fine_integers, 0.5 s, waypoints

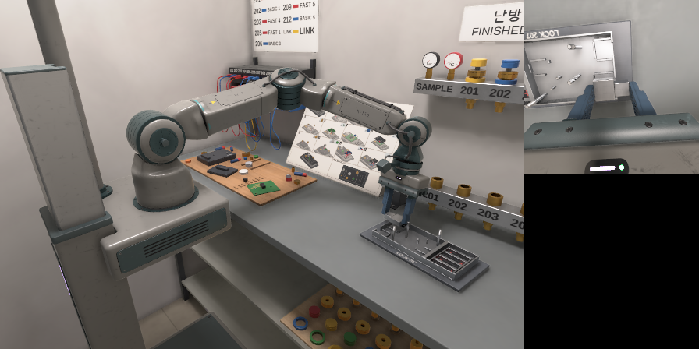R 522 -382 50, -13 2 -99, 10 99 0, 50. Base. Camera -220 -750 511, 57 72 -40, 77 -64 -5
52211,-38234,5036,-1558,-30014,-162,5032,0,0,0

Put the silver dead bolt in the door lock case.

52136,-38206,4425,-1559,-30012,-157,4566,-10,0,0
